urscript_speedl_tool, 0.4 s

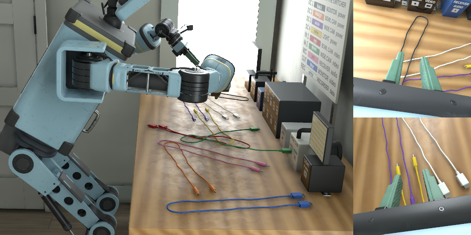R 156 590 1975, -9 71 70, 99 1 12, 38. L 110 533 2292, 71 70 -9, -11 -2 -99, 30. Base. Camera 679, 1 33 94, 100 -4 0

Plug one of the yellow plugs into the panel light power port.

speedl(in_tool([0.004, 0.002, 0.027, 0.01, 0.00, -0.01]), a=5) # right
rq_move(195) # right
speedl(in_tool([0.000, 0.000, 0.000, 0.00, 0.00, 0.00]), a=5) # left
rq_move(186) # left
set_base([0.000, 0.000, 0.000])
